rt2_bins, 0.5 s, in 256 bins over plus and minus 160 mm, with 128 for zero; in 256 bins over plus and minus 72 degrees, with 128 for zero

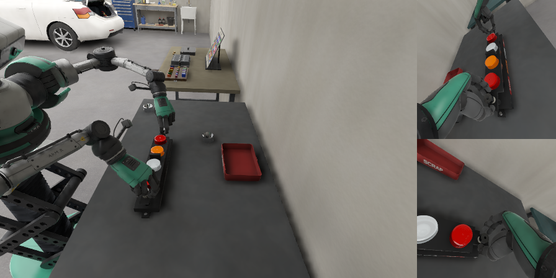R 530 -172 86, 1 1 -100, 94 -33 1, 31, tips 15 23 124, 24 70 125, 6 70 125, -10 40 66, -22 39 59. L 529 172 85, -1 1 -100, -41 91 1, 31, tips 15 -24 125, 24 -70 125, 6 -70 125, -10 -40 65, -21 -39 59. Base. Camera 690 -605 596, 5 81 -58, 100 -2 5

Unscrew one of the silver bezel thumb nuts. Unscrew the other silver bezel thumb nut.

0 128 128 128 128 128 46 201 127 133 128 129 122 128 129 123 128 128 128 128 128 128 128 128 128 129 127 128 46 210 128 121 128 129 132 128 128 134 128 128 128 128 128 128 128 128 128 128
